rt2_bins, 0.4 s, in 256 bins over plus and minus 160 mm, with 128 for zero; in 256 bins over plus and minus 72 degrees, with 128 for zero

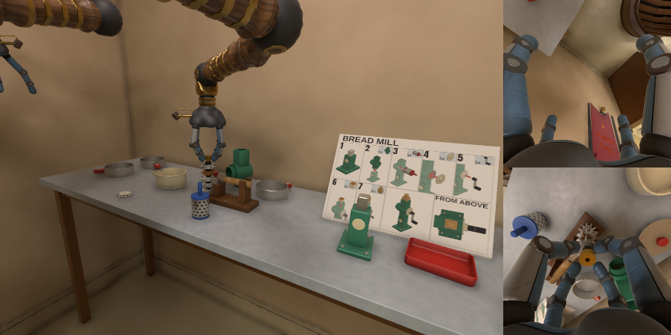R 712 83 168, -1 -1 -100, 100 -1 -1, 40, tips 0 -30 179, 30 0 179, 0 30 179, -29 0 179. L 279 678 388, 0 0 -100, 0 -100 0, 195, tips 0 110 179, 110 0 179, 0 -110 179, -110 0 179. Camera 77 -555 365, 79 55 -26, 58 -82 3

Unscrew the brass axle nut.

0 128 128 128 128 128 54 203 128 128 128 128 128 128 128 128 128 128 128 128 128 128 128 128 128 128 0 128 128 128 128 128 128 128 128 128 128 128 128
